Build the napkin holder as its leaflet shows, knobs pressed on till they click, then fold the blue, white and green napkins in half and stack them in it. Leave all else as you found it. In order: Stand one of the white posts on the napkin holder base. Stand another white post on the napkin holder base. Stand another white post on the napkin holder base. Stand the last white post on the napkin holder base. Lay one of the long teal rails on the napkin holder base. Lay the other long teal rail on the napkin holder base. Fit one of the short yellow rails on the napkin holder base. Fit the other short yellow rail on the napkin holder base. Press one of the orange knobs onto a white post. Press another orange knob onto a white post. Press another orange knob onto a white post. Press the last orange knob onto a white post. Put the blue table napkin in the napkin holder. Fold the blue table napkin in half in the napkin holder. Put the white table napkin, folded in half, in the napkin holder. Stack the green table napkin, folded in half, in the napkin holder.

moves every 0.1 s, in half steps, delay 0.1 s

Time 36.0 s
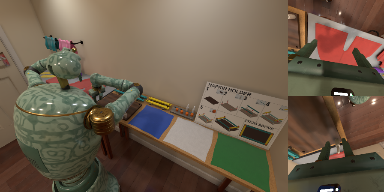C534 R405656460481597516434500425035e484612431 L354628499500600499411500546110e291600475

R542480501500510500500
R568470503500516500500
R584466504500520500500e561478462
R591472501500524498500e562484456
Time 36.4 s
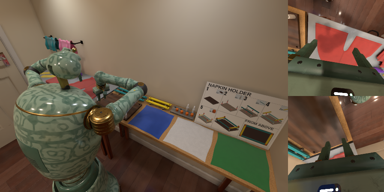C534 R416651461483597518428500431035e491608427 L354628499500600499411500546110e291600475

R594482497500524498500
R594490494500524500500
R595496492500524500500
R595500490502524500500
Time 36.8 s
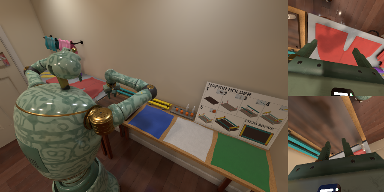C534 R435648461486597521417500444035e505606415 L354628499500600499411500546110e291600475

R596500486502524498500
R596500482500522498500
R596498482500522500500e542510428
R597498480502524500500
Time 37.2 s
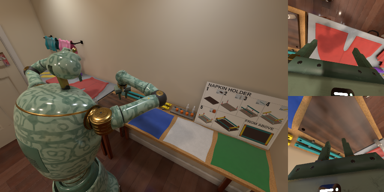C534 R459648457490597524408500461035e517606400 L354628499500600499411500546110e291600475

R597500480502524498500
R595500477500524498500
R595498477500524500500
R597498476502524500500
